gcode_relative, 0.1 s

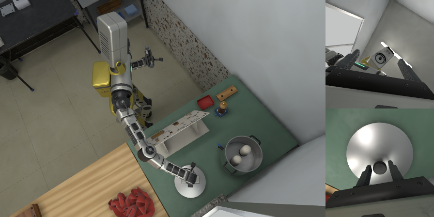R 392 -627 46, 0 0 -100, 99 -10 0, 47. L 218 148 366, 10 -47 88, -10 87 47, 110. Base. Camera 354 -738 1525, -6 40 -92, 99 -8 -10

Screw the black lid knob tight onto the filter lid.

T1 G91 G1 X0.0 Y0.0 Z-0.3 A0.0 B0.0 C12.4 S47.5
